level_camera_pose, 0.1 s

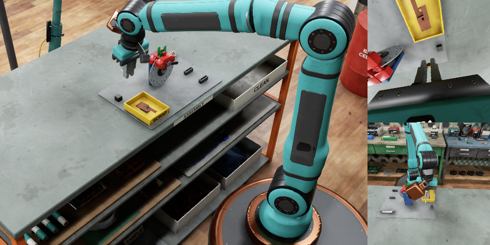R -139 967 1304, -12 99 12, -70 0 -71, 10. Camera 1071, 3 67 74, 100 -4 0
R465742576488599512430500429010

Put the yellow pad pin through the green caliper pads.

R477731569485598514431500428000
